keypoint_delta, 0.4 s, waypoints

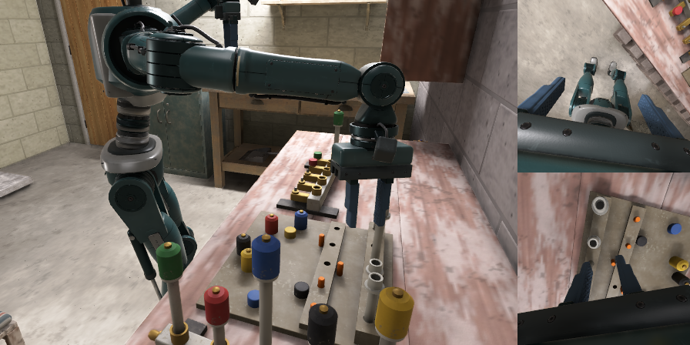R 171 291 477, 0 99 -12, -99 -1 -11, 36. L -90 68 1168, 0 100 0, 25 0 -97, 110. Base. Camera 458, 0 40 92, 100 0 0

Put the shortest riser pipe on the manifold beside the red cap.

R519543479500500495500500497 L500500500 B500500500
